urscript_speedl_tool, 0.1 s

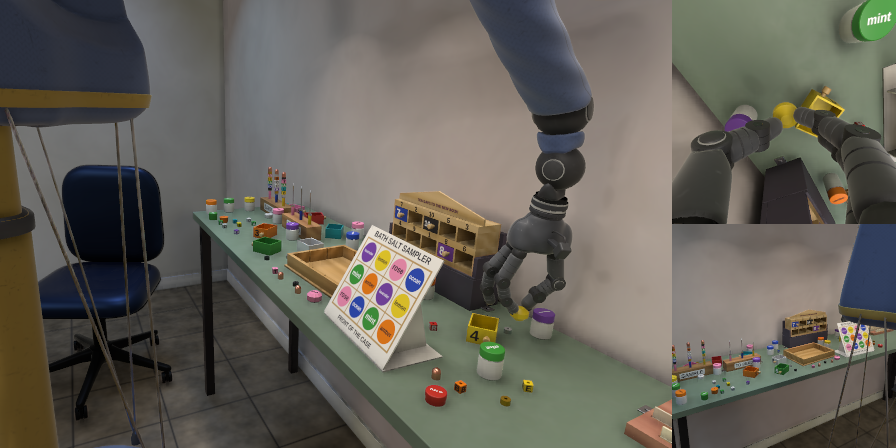R 371 353 818, -5 99 13, -100 -5 -2, 28, tips 0 -13 174, 15 20 178, -15 55 181. Base. Camera 442, 1 26 97, 100 -4 0

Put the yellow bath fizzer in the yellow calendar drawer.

speedl(in_tool([0.028, -0.013, 0.034, 0.02, -0.04, 0.09]), a=5)
rq_move(234)
set_thumb([0.000, 0.000, 0.000])
set_index([0.000, 0.000, 0.000])
set_middle([0.000, 0.000, 0.000])
set_base([0.000, 0.000, 0.00])
